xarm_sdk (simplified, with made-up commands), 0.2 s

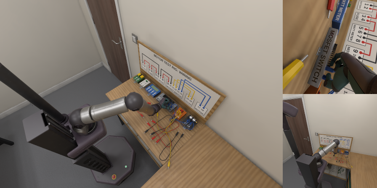R 700 -161 868, 71 -55 -44, 61 79 0, 13, tips 18 27 107, 19 67 108, 7 43 70, -10 42 60, -22 40 55. Base. Camera 174 -523 1862, 33 50 -80, 78 -62 -7
arm.set_servo_cartesian([699.8, -160.9, 868.3, 179.5, 64.1, 141.9])
arm.set_gripper_position(118)
arm.move_thumb(17.7, 27.0, 106.5)
arm.move_index(19.1, 67.3, 107.8)
arm.move_middle(6.8, 43.2, 70.3)
arm.move_ring(-9.8, 41.7, 60.0)
arm.move_little(-22.1, 39.9, 54.7)
base.move(0.0, 0.0, 0.0)

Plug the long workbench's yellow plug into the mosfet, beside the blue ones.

arm.set_servo_cartesian([694.8, -157.4, 870.4, 179.6, 64.0, 142.0])
arm.set_gripper_position(112)
arm.move_thumb(17.8, 27.2, 106.4)
arm.move_index(17.5, 66.7, 107.8)
arm.move_middle(5.8, 43.2, 74.3)
arm.move_ring(-9.9, 40.5, 64.3)
arm.move_little(-21.7, 39.7, 57.3)
